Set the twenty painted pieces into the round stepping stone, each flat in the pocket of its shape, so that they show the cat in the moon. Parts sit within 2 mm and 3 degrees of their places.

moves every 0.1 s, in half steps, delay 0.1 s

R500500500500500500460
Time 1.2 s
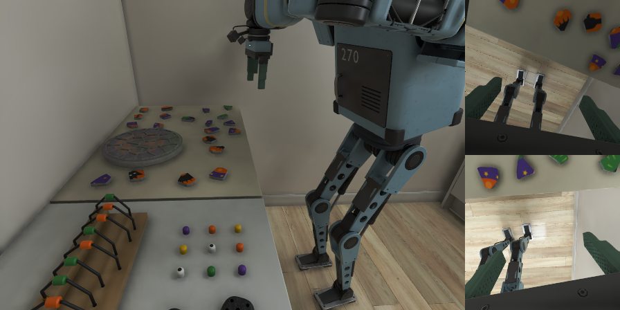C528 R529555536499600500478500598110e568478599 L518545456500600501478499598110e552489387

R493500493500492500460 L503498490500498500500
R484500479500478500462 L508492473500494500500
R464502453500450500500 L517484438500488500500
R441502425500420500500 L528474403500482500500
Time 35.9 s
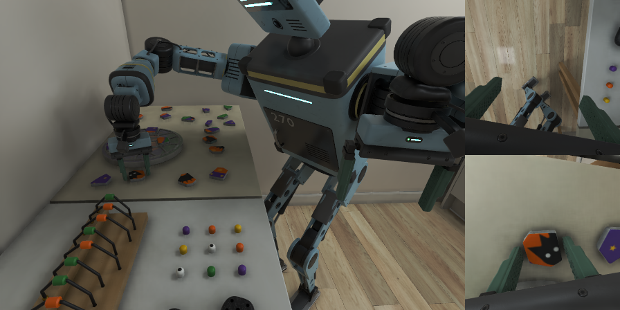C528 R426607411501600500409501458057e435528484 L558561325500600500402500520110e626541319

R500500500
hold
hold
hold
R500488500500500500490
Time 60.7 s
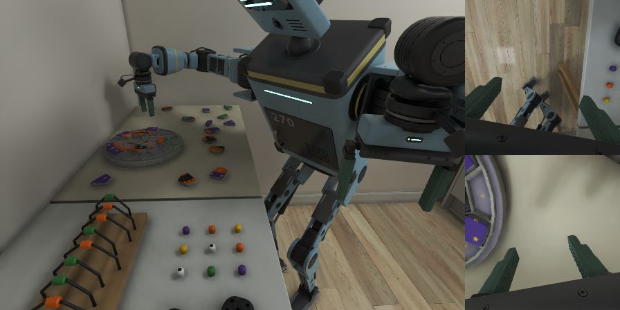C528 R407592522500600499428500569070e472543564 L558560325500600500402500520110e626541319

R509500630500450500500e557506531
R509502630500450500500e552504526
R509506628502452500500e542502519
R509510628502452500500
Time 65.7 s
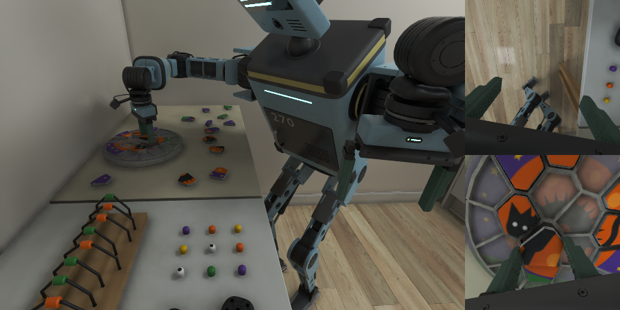C528 R423597457500600500437500578057e442544532 L558560325500600500402500520110e626541319

hold
hold
R500506500
R500512500
R500516500500498500500
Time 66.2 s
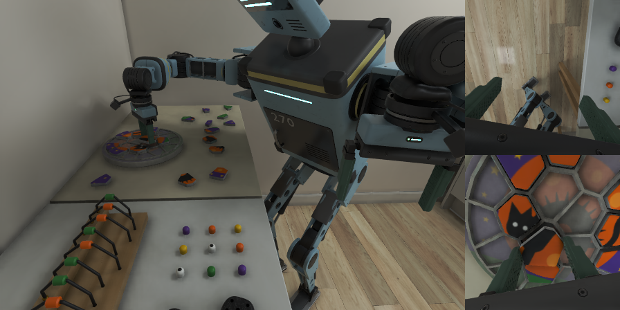C528 R423598457500600500437500578057e442545532 L558560325500600500402500520110e626541319

R500516500
R500512500
R500508500500500500510
R500504500500500500507
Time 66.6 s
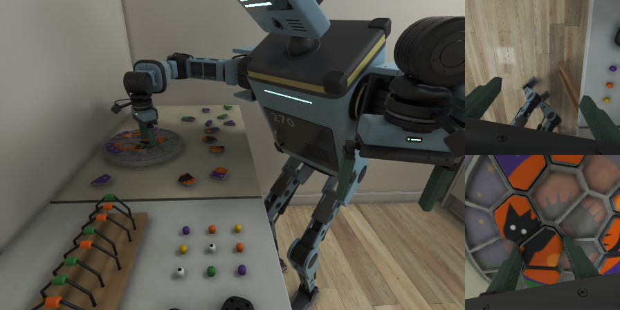C528 R422601457500600500436500577058e442545532 L558560325500600500402500520110e626541319

hold
hold
hold
hold
R500486500
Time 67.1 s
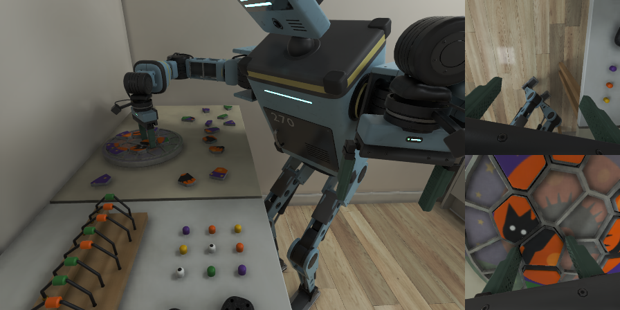C528 R422601457500600500436500577064e442545532 L558560325500600500402500520110e626541319

R502470498
R509466487500496500500
R522472472500488500500
R544480446500478500500
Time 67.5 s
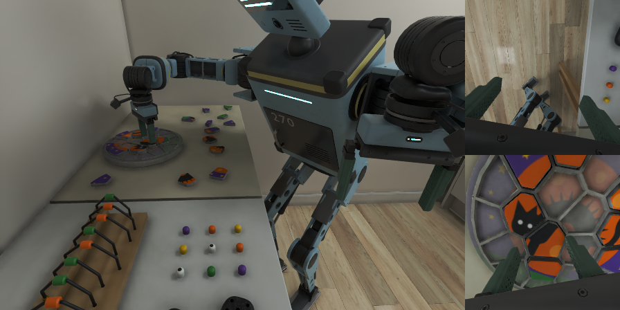C528 R425595454500600500433500574064e441544530 L558560325500600500402500520110e626541319

R562484425500470500500
R571490414500464500500e470494424
R573496412500464500500e473492416 Le500500498
R571498414500464500500e476498412
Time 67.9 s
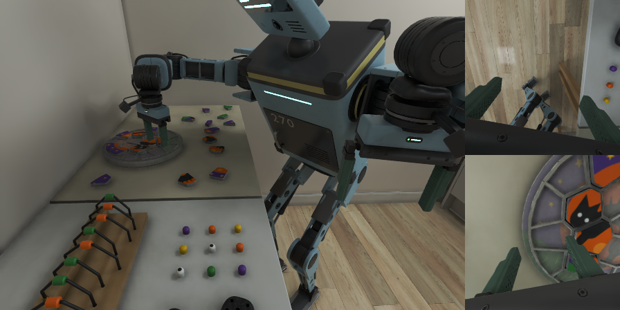C528 R440592437499600500417499555064e435543513 L558561325500600500402500520110e625541319

R569502414500464498500e482498405
R571508414500464498500e488500401
R571510412498466500500e495502396
R566516420498468500500e502508402
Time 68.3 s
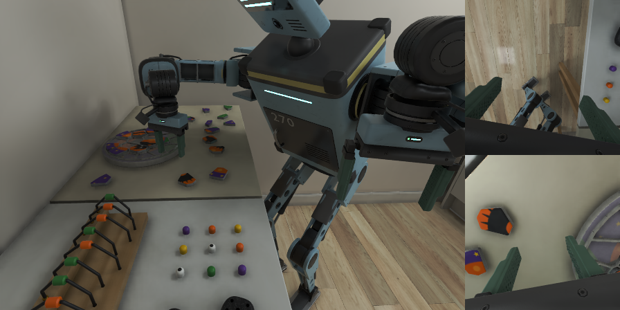C528 R456593418500600500405500531064e433543491 L558560325500600500402500520110e626541319

R557520433500472500500e505510417
R538518453500480500500e507508441
R524512470498488500500
R511506487
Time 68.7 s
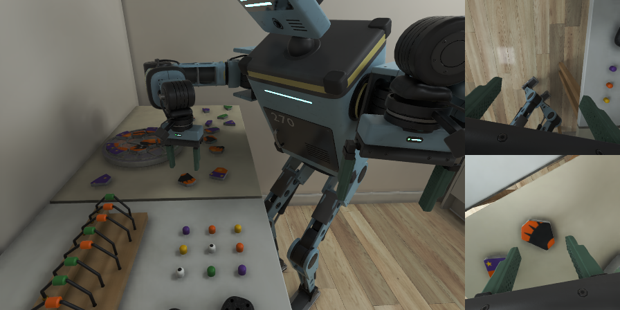C528 R465597407499600500401499515064e434545477 L558560325500600500402500520110e626541319

R504502498500498498500
R500500500
R500500500500500500500
R500502500
R500516500
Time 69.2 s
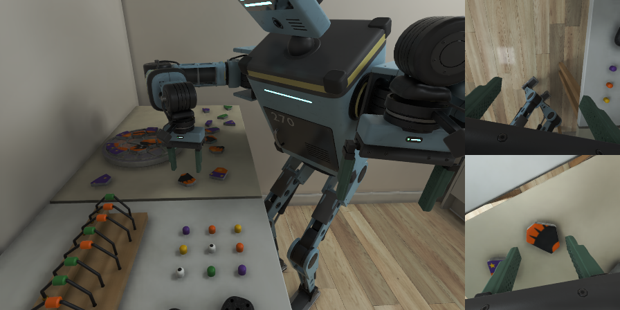C528 R466597406500600500401500514064e434545477 L558560325500600500402500520110e626541319

R500532498
R500538498
R502536500500498500500
R502524500
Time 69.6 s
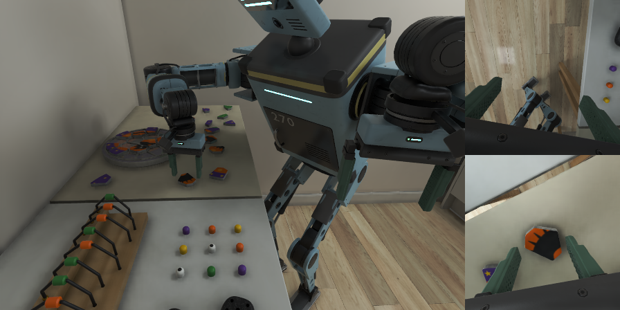C528 R466604406500600500401500514064e435549476 L558560325500600500402500520110e626541319

R500514500
hold
hold
R500500500500500500480
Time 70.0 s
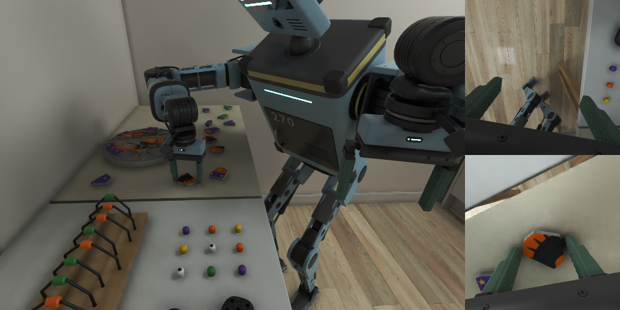C528 R466607406500600500401500513064e435550476 L558560325500600500402500520110e626541319

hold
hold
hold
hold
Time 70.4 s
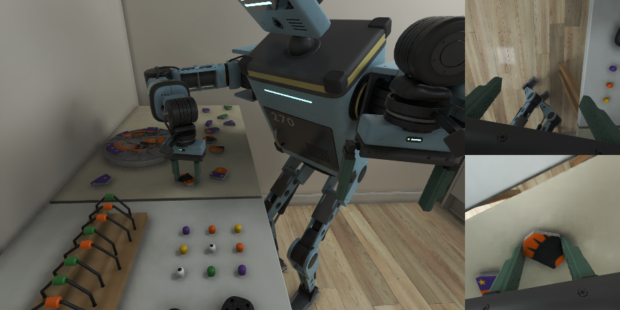C528 R466607406500600500401500513052e435550476 L558560325500600500402500520110e626541319

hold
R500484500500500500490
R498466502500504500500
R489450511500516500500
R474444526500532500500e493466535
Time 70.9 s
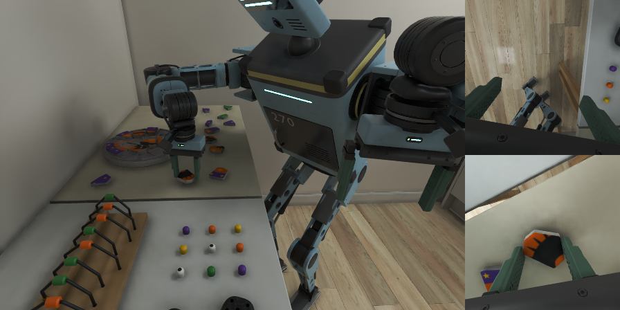C528 R465600407500600500402500519052e434547478 L558560325500600500402500520110e626541319

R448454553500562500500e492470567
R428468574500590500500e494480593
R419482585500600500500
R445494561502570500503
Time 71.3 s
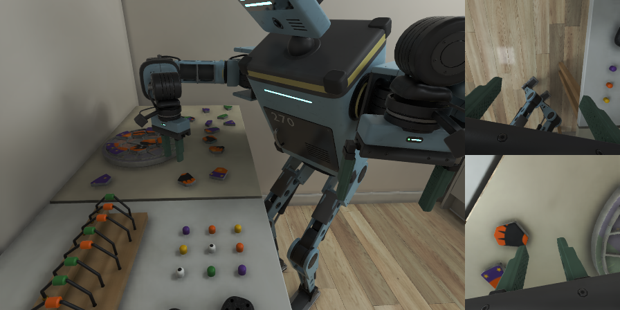C528 R451593421500600499430500571042e433543496 L558561325500600500402500520110e626541319

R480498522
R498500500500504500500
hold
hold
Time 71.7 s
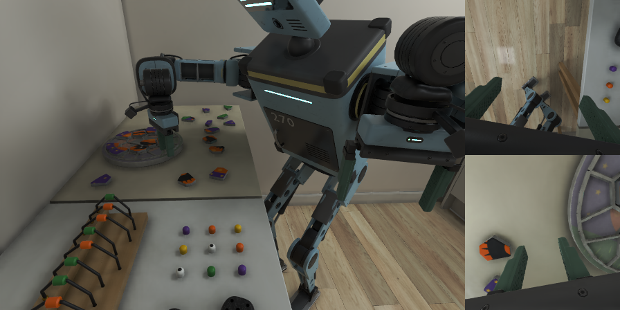C528 R448592424500600500439500579045e433543500 L558561325500600500402500520110e626541319

R509500491500488500520
R522500478500474500500
R540504456500452500500
R557510439500432500500
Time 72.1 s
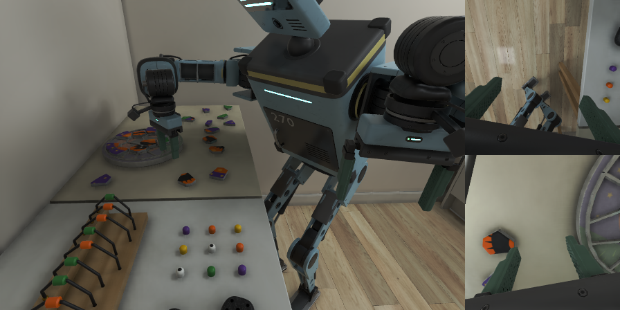C528 R453593419500600500424500565065e433543494 L558560325500600500402500520110e626541319

R561516437500428500500
R554518445500436500500e506504429
R537516463500456500500
R520512478500474500500
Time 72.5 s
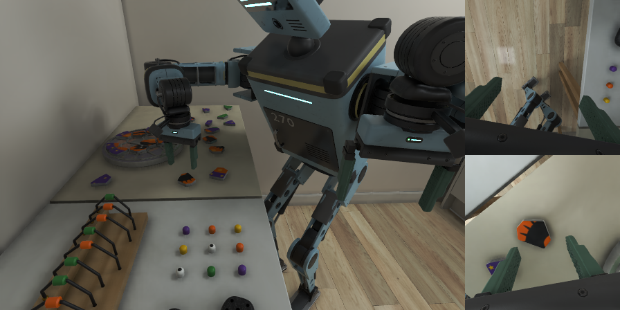C528 R464596408500600500403500525065e434545479 L558561325500600500402500520110e626541319

R509508489500488500500
R504502498
hold
hold
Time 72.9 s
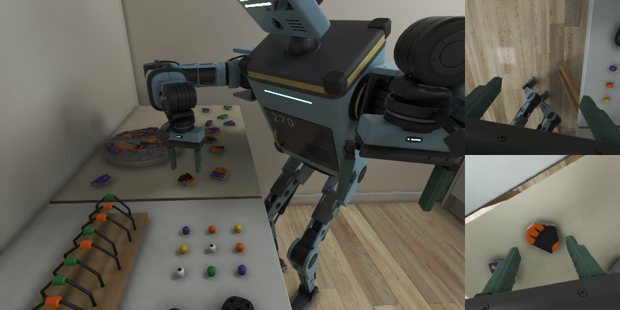C528 R466597407500600500402500519065e434545477 L558560325500600500402500520110e626541319

R500516500
R500534500
R500540500
R500536500
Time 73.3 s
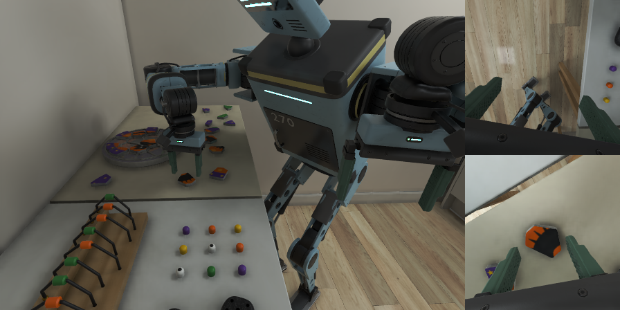C528 R466603406500600500402500519065e434548477 L558560325500600500402500520110e626541319

R500526500
R500514500
R500506500
hold
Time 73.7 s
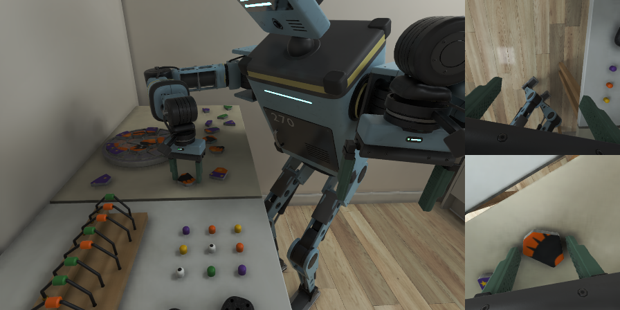C528 R466607406500600500402500519065e435550477 L558560325500600500402500520110e626541319

hold
R500500500500500500480
hold
hold
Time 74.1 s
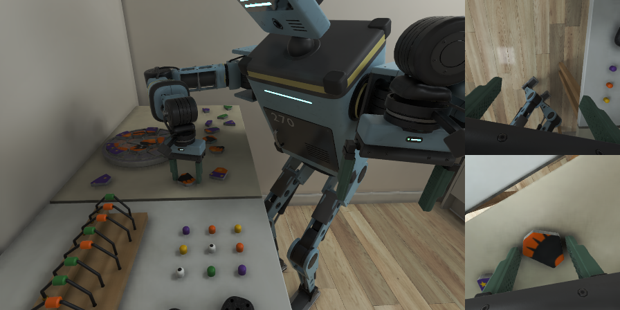C528 R466607406500600500402500519052e435551477 L558560325500600500402500520110e626541319

hold
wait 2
R500482500500500500490
R498464502500502500500
R489452511498514500500e496470518
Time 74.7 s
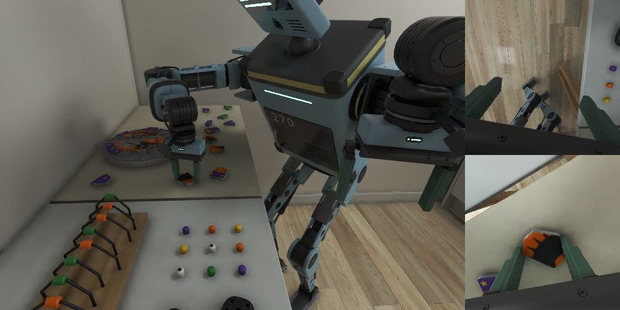C528 R466604406500600500402500520052e434549477 L558560325500600500402500520110e626541319

R474448526500530500500
R450452552500560500500
R428466574500588500500
R419482583500598500500
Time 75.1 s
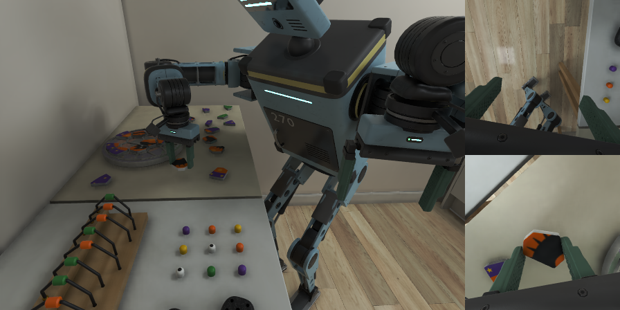C528 R457594415500600499415500552052e433544491 L558561325500600500402500520110e626541319

R419492585500600500500e508492598
R419498585502602500500e512494599
R419500583500600500500e518500589
R419500583500600500500e521504581
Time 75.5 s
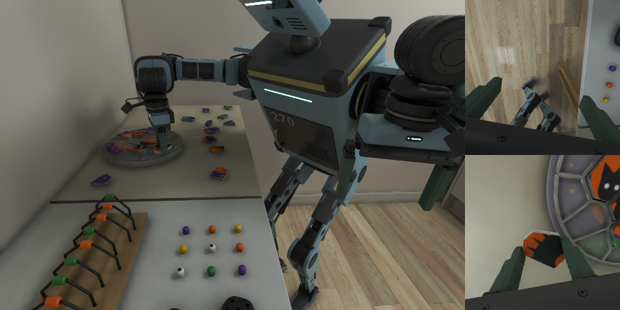C528 R439593433500600500475500597052e435543513 L558561325500600500402500520110e626541319

R417498583500600502500e524496574
R419506585502600500500e526500568
R421508583502598500500e525500558
R426514576502592502500
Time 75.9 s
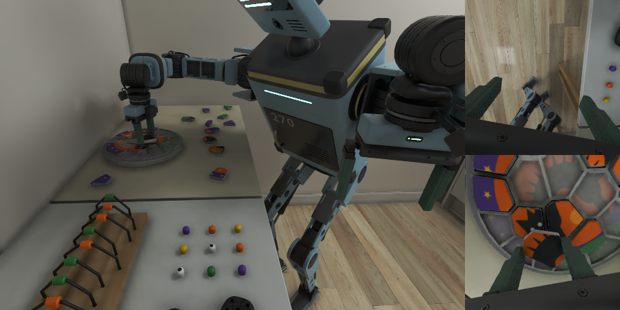C528 R421593452501600500549500587052e440543528 L558560325500600500402500520110e626541319

R435516566500580502500
R454516548500556502500
R472510530500534502500
R489504511500516500500
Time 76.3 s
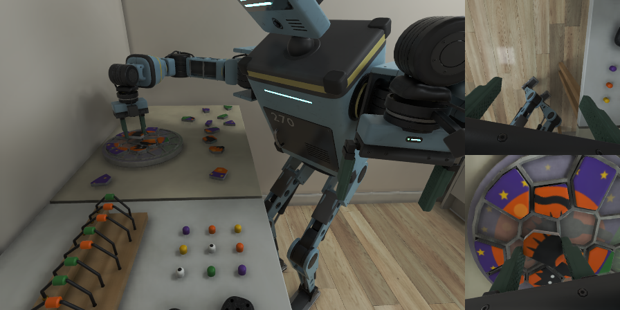C528 R408596464500600500586500550052e443544534 L558560325500600500402500520110e626541319

hold
R500500500
R500500500
hold
R500506500
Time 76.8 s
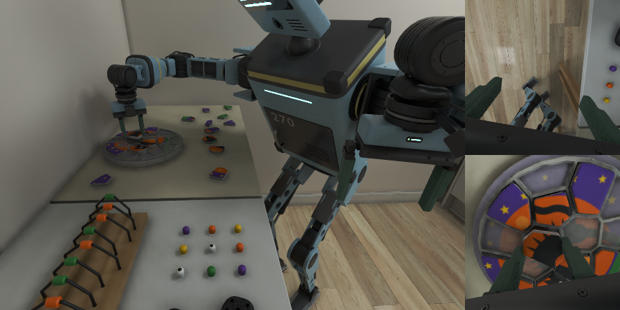C528 R407597465500600500589500547052e443544534 L558560325500600500402500520110e626541319

R500512500
R500516500
R500516500
R500512500
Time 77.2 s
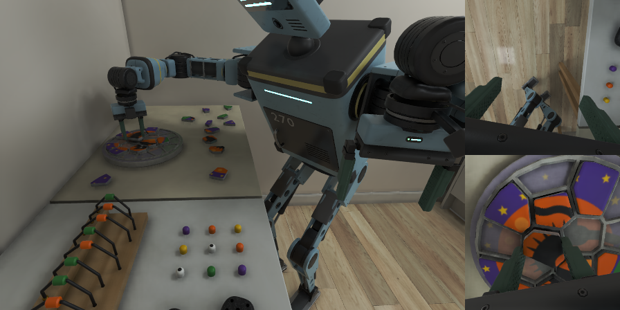C528 R407599465500600500588500547052e443545534 L558560325500600500402500520110e626541319

R500508500500500500510
R500504500500500500507
hold
hold
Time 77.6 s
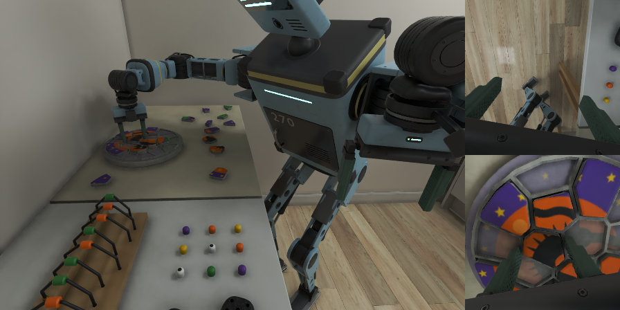C528 R407601465500600500588500547059e443546534 L558560325500600500402500520110e626541319

hold
hold
R500486500
R500472496500500500509
R498468482500496500500
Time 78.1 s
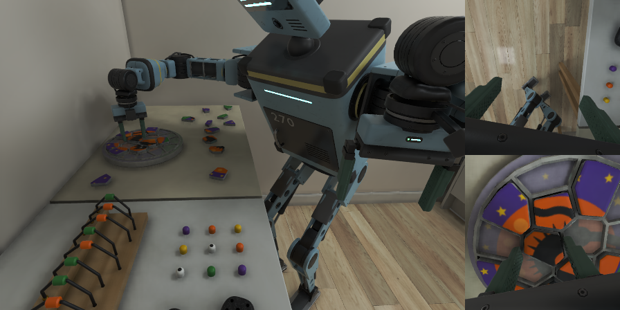C528 R407598465500600500588500547062e443545533 L558560325500600500402500520110e626541319

R497470460500492500500
R491476420500486500500
R488484387502480500500e460490401
R487492371500476500500e462488387
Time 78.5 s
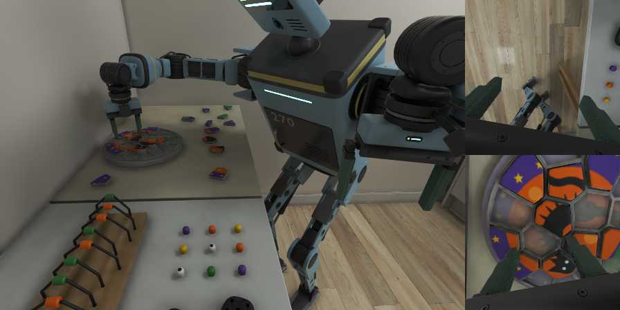C528 R406593449500600500583500556068e437544519 L558560325500600500402500520110e626541319

R487496371500474502500
R487504375500474502500
R487510375498476500500
R488518383498478500500
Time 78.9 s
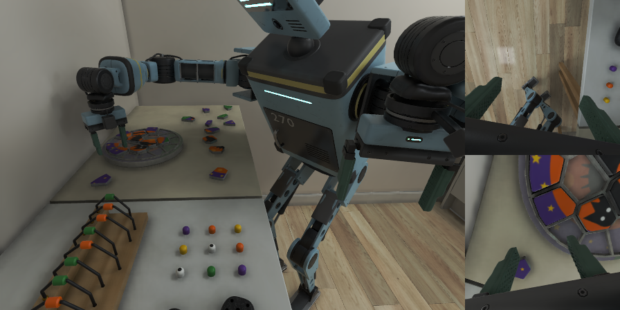C528 R403593421501600500571500571068e433543492 L558560325500600500402500520110e626541319

R489522399500480502500
R492520428500486502500
R494514458500492502500
R496508482
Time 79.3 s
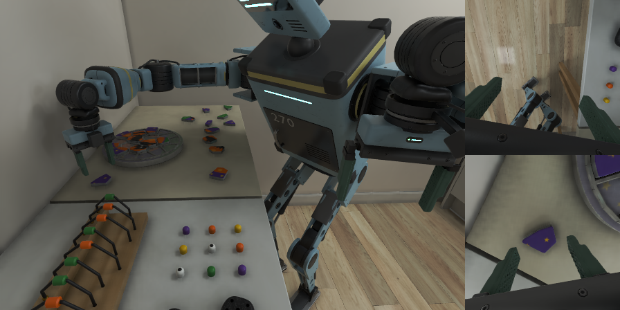C528 R402597404500600501562500578068e435545473 L558561325500600500402500520110e626541319

R498504494498500500500
hold
hold
R498516504
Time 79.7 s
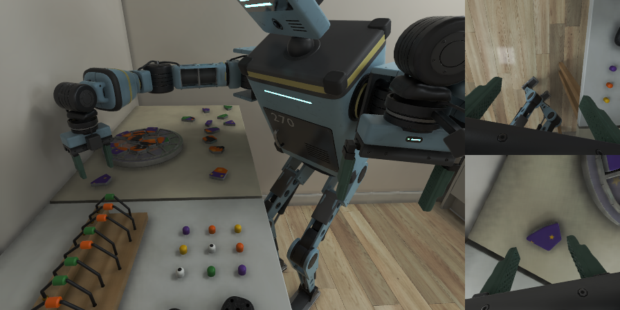C528 R402597403500600500562500578068e435545473 L558560325500600500402500520110e626541319

R499532506e499508506
R498538504
R500534502
R502526502
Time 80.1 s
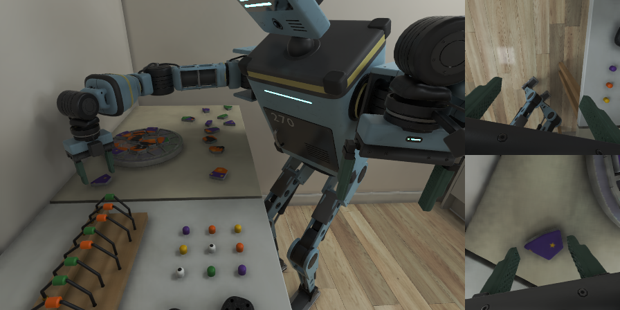C528 R402605404500600500562500578068e435548473 L558560325500600500402500520110e626541319

R500512500
R500506500
hold
R500500500
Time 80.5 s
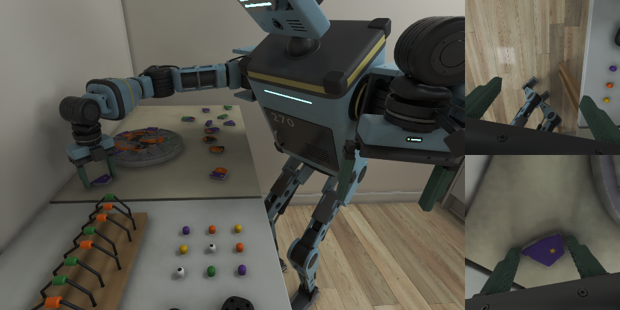C528 R402607404500600500562500578068e435549474 L558560325500600500402500520110e626541319

R500500500500500500480
hold
hold
hold
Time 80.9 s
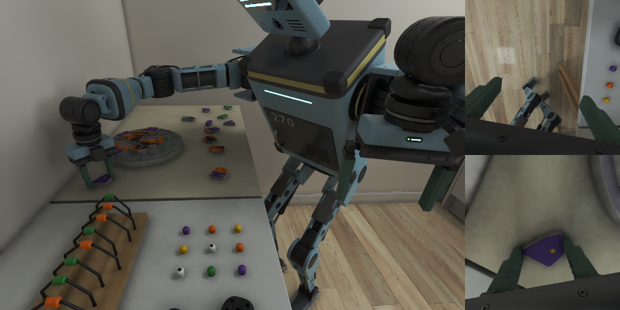C528 R402607404500600500562500578055e435549474 L558560325500600500402500520110e626541319

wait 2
R500482500500500500490
R500464500500498500500
R504450506500488500500
R511446515500470500500
